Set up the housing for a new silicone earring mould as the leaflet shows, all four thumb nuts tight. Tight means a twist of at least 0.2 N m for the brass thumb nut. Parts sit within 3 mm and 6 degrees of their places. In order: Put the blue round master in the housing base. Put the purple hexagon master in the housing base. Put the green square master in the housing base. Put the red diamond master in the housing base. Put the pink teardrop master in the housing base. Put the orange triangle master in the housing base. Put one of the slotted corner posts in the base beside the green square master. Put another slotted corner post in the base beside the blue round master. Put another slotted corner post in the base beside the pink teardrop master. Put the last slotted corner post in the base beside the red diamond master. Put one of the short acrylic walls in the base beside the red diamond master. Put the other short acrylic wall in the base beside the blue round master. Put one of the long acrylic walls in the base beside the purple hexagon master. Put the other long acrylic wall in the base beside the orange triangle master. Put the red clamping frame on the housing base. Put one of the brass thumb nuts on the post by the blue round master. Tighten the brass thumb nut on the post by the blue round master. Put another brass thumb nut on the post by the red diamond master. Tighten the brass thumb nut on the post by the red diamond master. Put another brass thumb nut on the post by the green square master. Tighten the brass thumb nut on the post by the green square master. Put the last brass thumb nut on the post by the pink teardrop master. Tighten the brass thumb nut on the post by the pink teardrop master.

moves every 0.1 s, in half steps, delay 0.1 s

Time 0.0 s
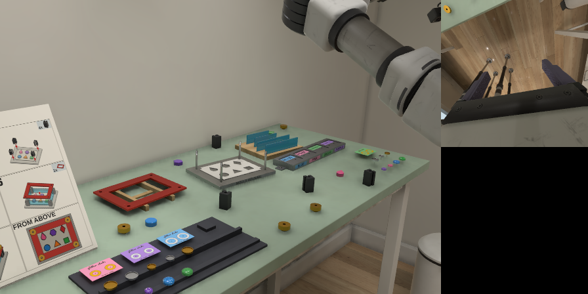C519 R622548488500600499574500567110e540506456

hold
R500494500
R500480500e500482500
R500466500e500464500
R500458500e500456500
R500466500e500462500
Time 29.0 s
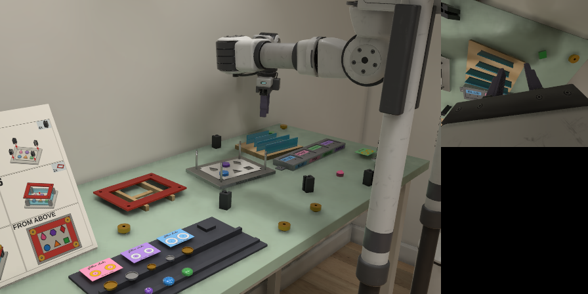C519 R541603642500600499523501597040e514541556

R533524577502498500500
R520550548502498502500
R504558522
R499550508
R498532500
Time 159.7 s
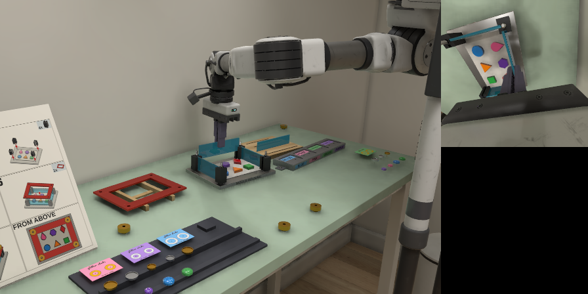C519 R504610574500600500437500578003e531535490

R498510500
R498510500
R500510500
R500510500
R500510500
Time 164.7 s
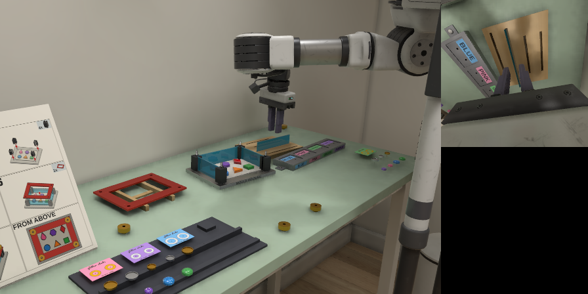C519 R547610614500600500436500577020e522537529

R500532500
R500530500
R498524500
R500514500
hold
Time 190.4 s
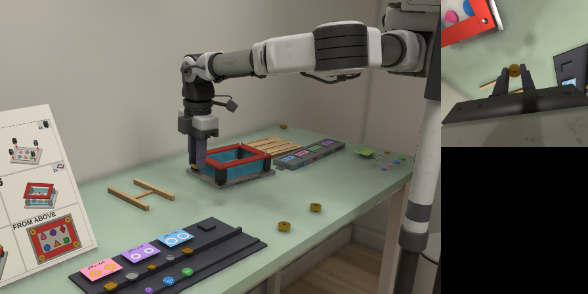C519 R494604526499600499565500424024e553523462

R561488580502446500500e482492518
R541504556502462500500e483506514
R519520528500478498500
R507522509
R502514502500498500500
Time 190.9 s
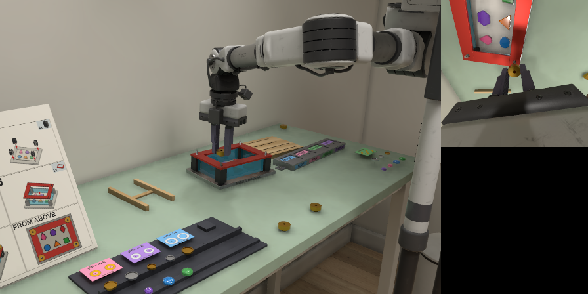C519 R505604540500600500588500452024e549524465

R500506500
hold
hold
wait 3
R498500498
R498504498
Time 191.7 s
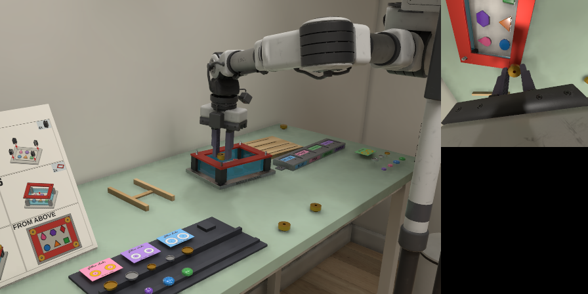C519 R506605540500600500588500452024e549524465

R500508498
R500508500
R500508500
R500508500
R500506500
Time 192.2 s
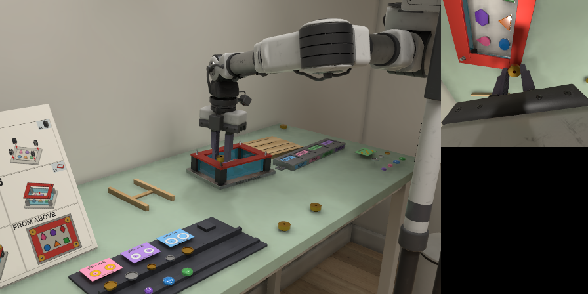C519 R505607540500600500588500452024e549525465

R500506500
R500504500
R500504500
R500504500
hold
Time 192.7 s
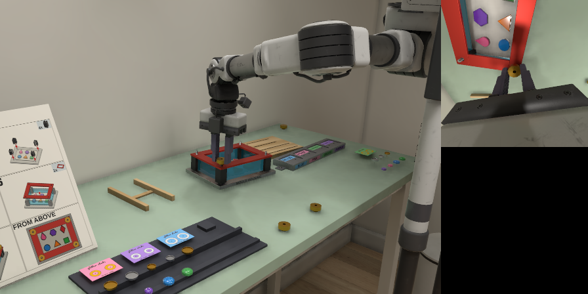C519 R505609540500600500588500452025e549526465

R500504500
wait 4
R500504500500546500504
R500504500500594500500
R500504500500614500500
R500504500500616500500
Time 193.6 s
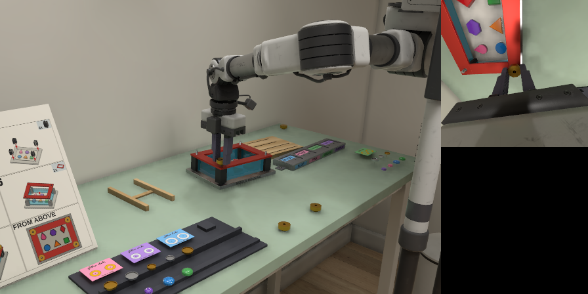C519 R505609540500600500568500426024e549526465

R500504500498618500500
R500504498498618500500e498506502
R500504498498618500500
R500504498500616500500
R500504498498616500500
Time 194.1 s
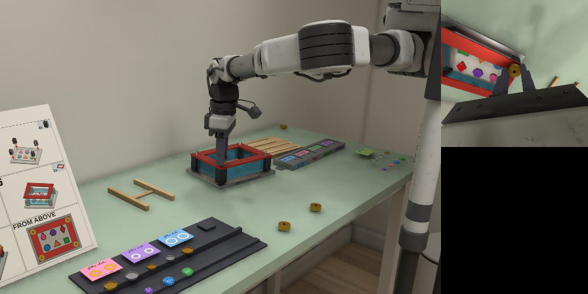C519 R505609540500600500469500405025e549525465

R500504498498618500500
R500504498498618500500
R500504498498616500500
R500504498498616500500e498502502
R500504498498618500500
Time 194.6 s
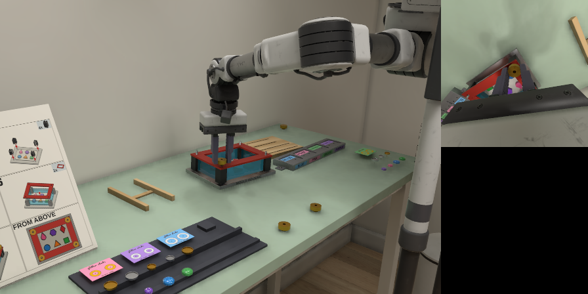C519 R505609540500600501402500480025e549524466

R500504498498618500500
R500504498498618500500
R498504498498616500500
R498504498498616500500e500506498
R498504498498618502500
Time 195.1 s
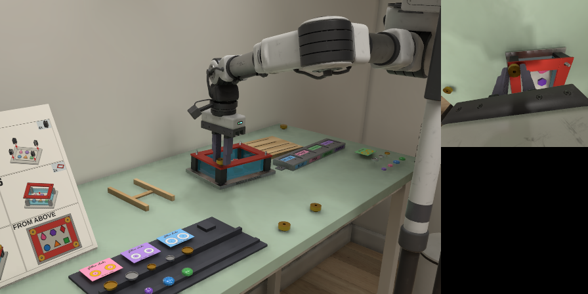C519 R506609540500600501442500582025e549525466

R498504498498618502500
R498504498498618500500
R498504498498616500500
R498504498498616502500
R498504498498602502510
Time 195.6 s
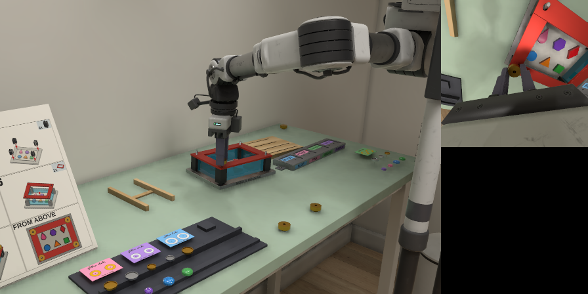C519 R506609540500600500533499594025e549524466

R498504498498522500508e498506502
R498504498500434500500
R498504500500390500500
R500498500500382500500
R502500500500380500500
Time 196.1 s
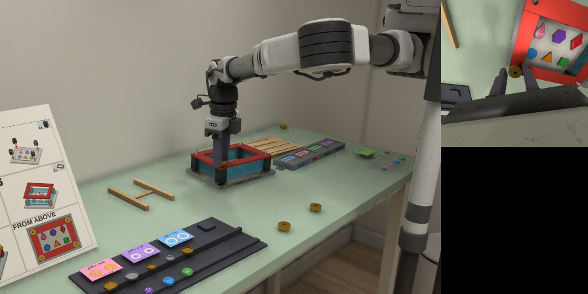C519 R505610540500600500530500595033e549525466

R502500500500378500500e500502500
R500500500500378500500
R500500500500380500500
R500500500500380502500e500502500
R500500500500380502500
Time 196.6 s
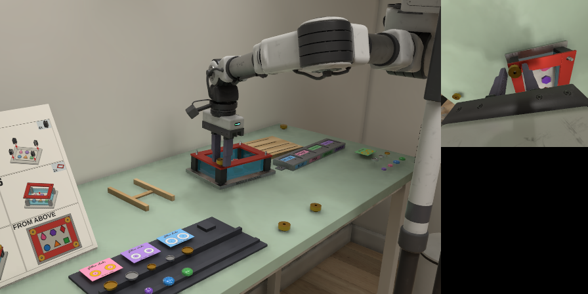C519 R505609540500600500429500570033e549524466

R500500500502380500500
R500500500502380500500
R500500500502378500500e500504500
R500500500500378500500
R500500500500380500500
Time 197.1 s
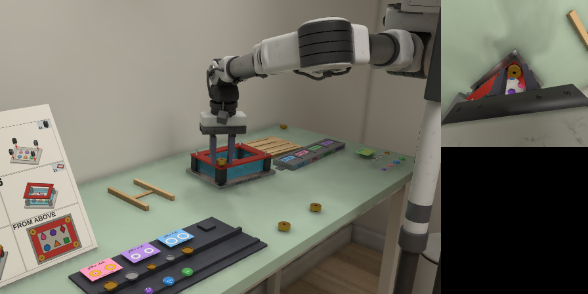C519 R505609540500600500405500468033e549525466

R500500500500380500500e502506496
R500500500502380500500
R500502500502380500500
R500502500500380500500
R500500500500380500500
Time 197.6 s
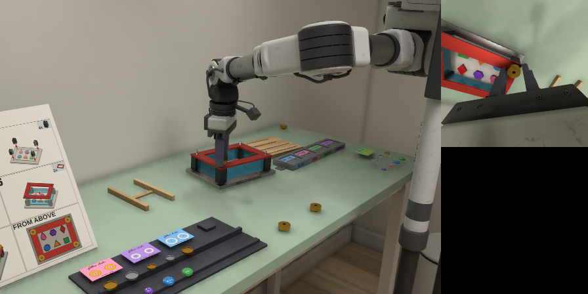C519 R505609540500600500485500401033e549526465

R500498500500380500500
R500500500500378500500
R500500500500378500500e500506500
R500500500500380500500
R500500500500380500500
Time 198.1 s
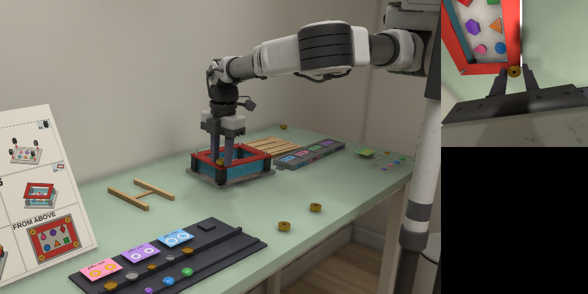C519 R505609540500600500582500443033e549526465

R500500500500396502486
R500500500500478500500
R500500500500566500500
R498500500500610500500e500504500
R500500500500620500500
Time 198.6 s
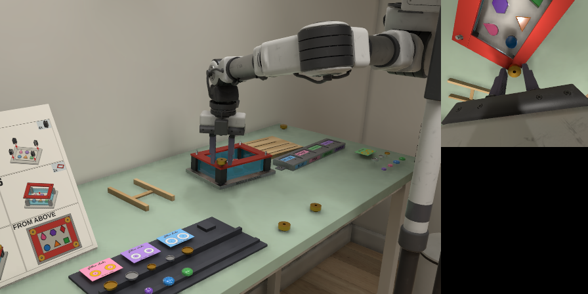C519 R505609540500600500598500480033e549526465

R500500500500620500500
R500500500498620500500
R500500500498620500500
R500500500500622500490
R502500500500622500500
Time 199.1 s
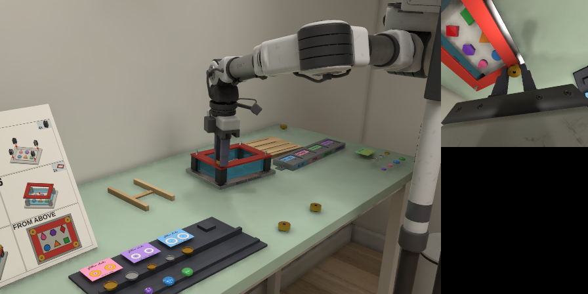C519 R505610540500600500517500401026e549525465

R502500500498620500500e498502502
R502500498498620500500
R502500498498620500500
R502500498498620500500
R500500498498620500500
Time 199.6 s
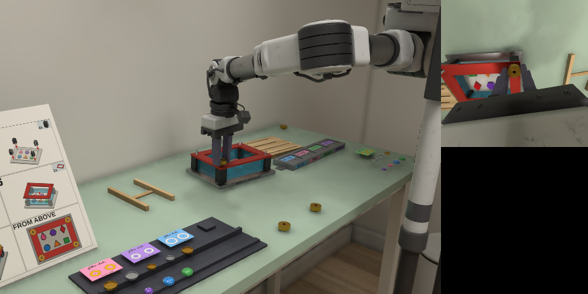C519 R505610540500600501427500432026e549525465

R500500498498620500500
R500500496498622500500e500502500
R500500496498622500500
R500500496498620502500
R498500496498620502500
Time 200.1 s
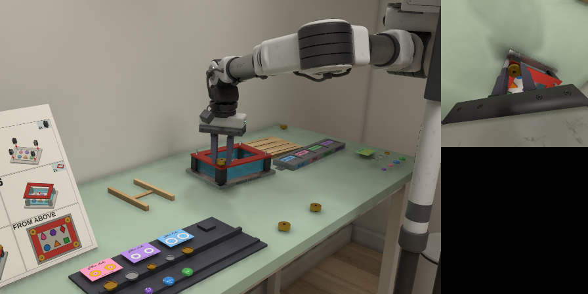C519 R506610540501600501411500545026e549525466

R498500496498620502500
R498500498498620502500
R498500498498620502500
R498500498498622502500e500502500
R498500498498622500500
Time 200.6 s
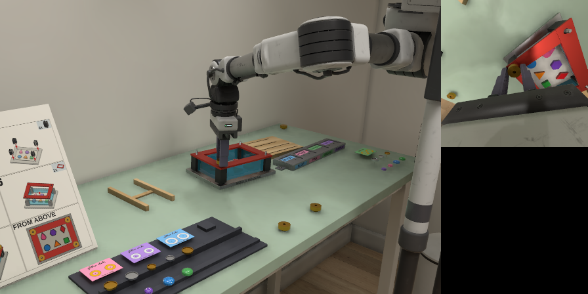C519 R506610540500600501488499599026e549524466

R498500498498620500500
R498500498498612502500
R498500500498572502500
R498500500498528502500
hold
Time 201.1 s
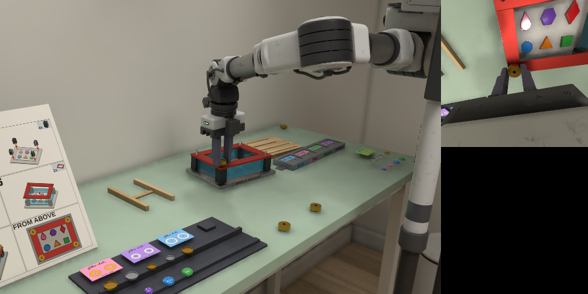C519 R506610540500600500575500566026e549524466

hold
R498500500500450500510
R498500500500402500506
R498500500500380502500e500504500
R498500500500378502500
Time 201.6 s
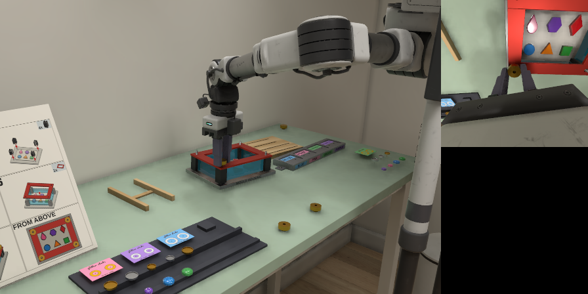C519 R506610540501600500551500586026e548524466

R500500500502378500500
R500500500502380500500
R500500500500380500500
R500500500500380500500e500508498
R500500500502380500500
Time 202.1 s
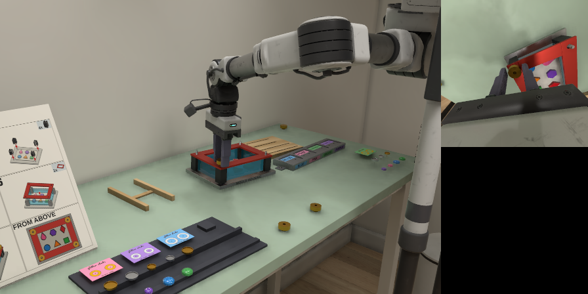C519 R505610540500600500437500577032e548525466

R500500500502378500500
R502500500500378500500
R500500500500380500500
R500500500500380500500
R500500500502380500500
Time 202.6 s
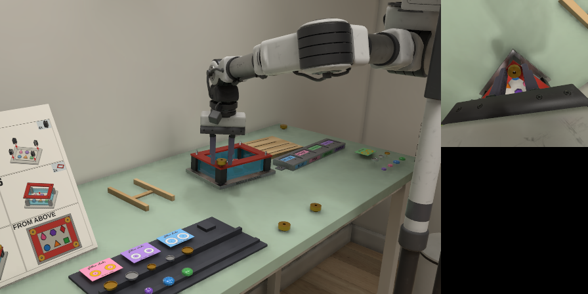C519 R505610540500600500401500489032e549525466

R500500500502380500500
R500500500500380500500
R500500500500380500500e500506500
R502500500500378500500
R502500500502378500500
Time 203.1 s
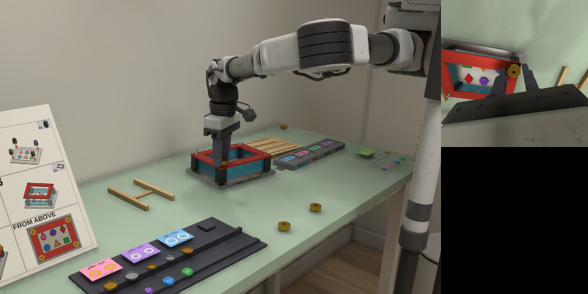C519 R505610540500600500464500407032e549525466

R500500500500380502500
R500500500500380500500
R500500500500380500500e502508496
R498500500500380500500
R498500500500380500500
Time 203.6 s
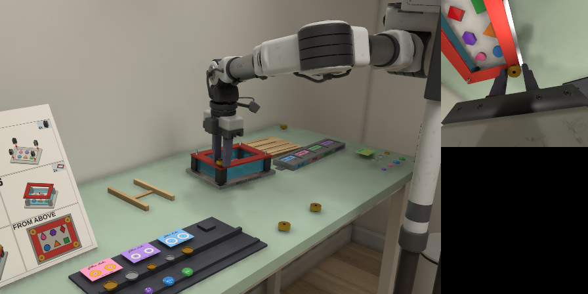C519 R506610540500600500575500434032e549527465

R500502500500378500500
R500500500502394502486
R500500500500478502500
R500500500500566500500
R500500502500612498500
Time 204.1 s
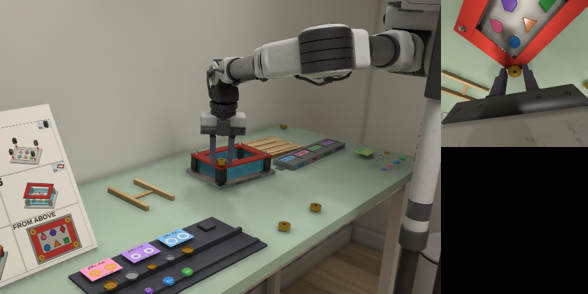C519 R505610540499600500600501491032e549527465

R500500500500620500500e500498502
R500500500498620500500
R500500500498620500500
R500500500500620500491
R500500500500620500500
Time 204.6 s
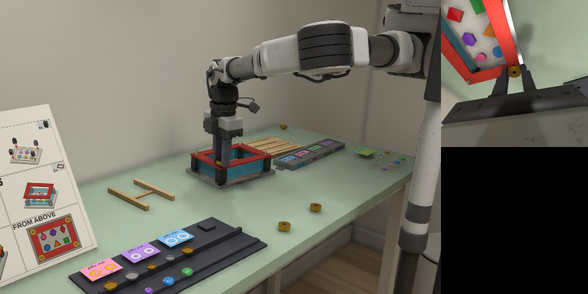C519 R505610540500600500548500412026e549526466

R500500500500622500500e500502500
R500500498498622500500
R500500498498620500500
R500500498498620500500
R500500498498620500500
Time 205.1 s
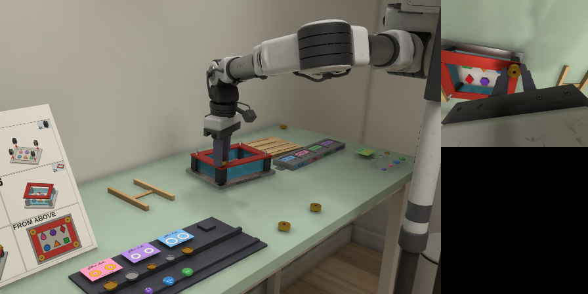C519 R505610540500600500443500418026e549525466

R500500498498620500500e498502502
R500500498498620500500
R500500498498622500500
R500500498498622500500
R500500498498620500500
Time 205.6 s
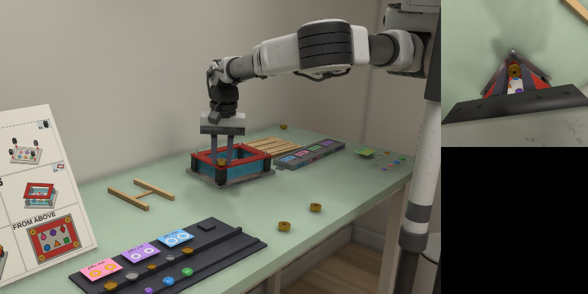C519 R505610540500600500403500524026e548525466

R498500498500620500500
R498500498498620500500
R498500498498620500500e500504498
R498500498498620500500
R498500498498622500500
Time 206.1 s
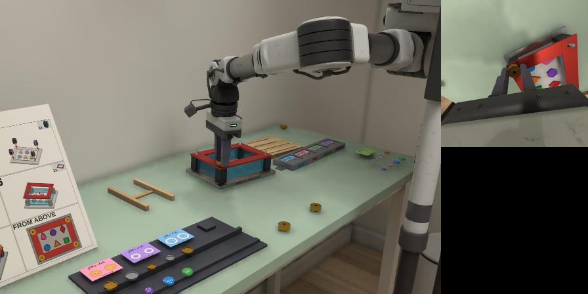C519 R506610540500600500467500594026e549525466

R498500498498622500500
R498500498498620500500
R498500498500604502510
R498500500500524502506
R498500500500434500500e500504500
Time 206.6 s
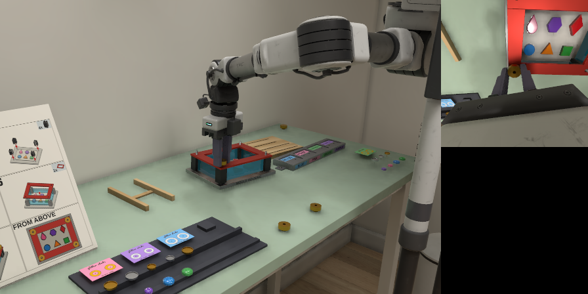C519 R506610540500600500566499575026e549524466

R498500500500388500500
R500500500500380500500
R500498500500380500500
R500500500500380500500e502504496
R500500500500380500500
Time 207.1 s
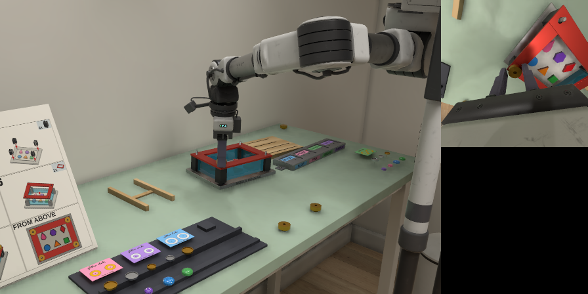C519 R505610540500600500486500599032e548524466

R500500500502378500500
R502500500502378500500
R502500500500380500500
R500500500500380500500
R500500500500380500500
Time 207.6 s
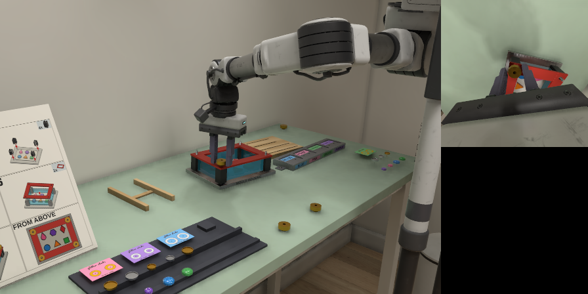C519 R505610540500600500402500522032e548524466

R500500500502380500500e504508496
R500500500502380500500
R500500500500378500500
R500500500500378500500
R500500500500380500500
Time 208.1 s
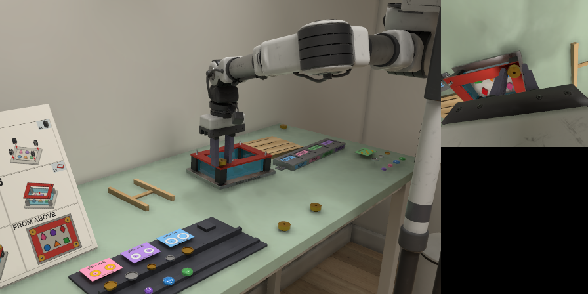C519 R505610540500600500428500430032e549525466

R500500500500380500500e500508500
R500500500500380500500
R500500500500380502500
R500500500500380502500
R500500500502380500500
